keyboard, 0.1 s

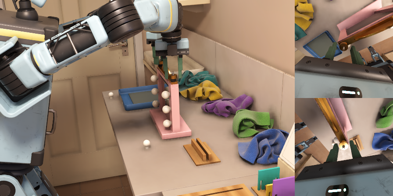R 67 352 1214, 1 100 0, 100 -1 -4, 36. L 28 348 1428, 0 100 0, -52 0 -85, 44. Base. Camera 586, -2 33 94, 100 6 0

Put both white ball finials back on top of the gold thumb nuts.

R> r1 q12 L> a10 r12 w11 q1
